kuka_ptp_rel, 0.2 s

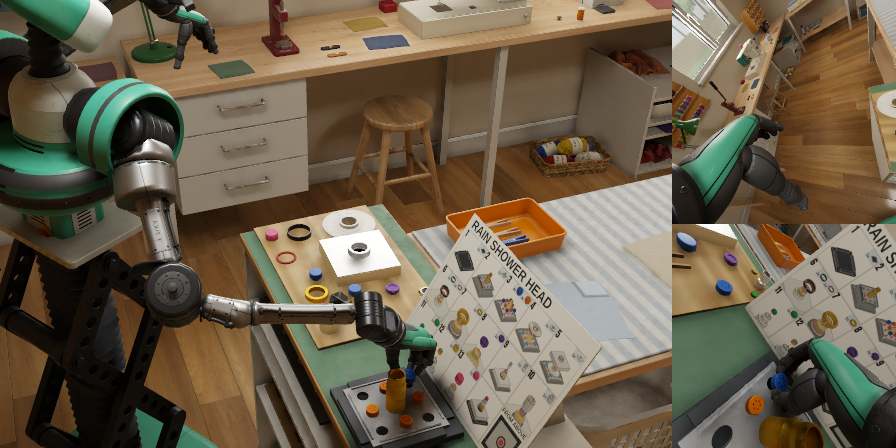R joints -39 37 55 81 75 -55 -48, 188 -695 56, -2 -10 -99, 99 -17 -1, 23, tips 15 26 124, 23 63 125, 6 65 125, -10 42 58, -21 41 52. L joints 77 36 -53 117 54 -108 62, 453 88 404, 0 0 -100, -100 0 0, 96, tips 15 12 123, 21 -106 124, 4 -106 125, -13 -107 122, -28 -104 102. Torso joints 389. Base. Camera -844 -1313 1189, 66 50 -56, 61 -80 0

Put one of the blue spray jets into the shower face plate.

R: PTP_REL {A1 0.10, A2 0.07, A3 -0.06, A4 -0.21, A5 0.04, A6 0.02, A7 -0.12}
R: GRIP(8.1)
L: PTP_REL {A1 0.01, A2 -0.04, A3 -0.03, A4 -0.05, A5 -0.02, A6 0.01, A7 -0.01}
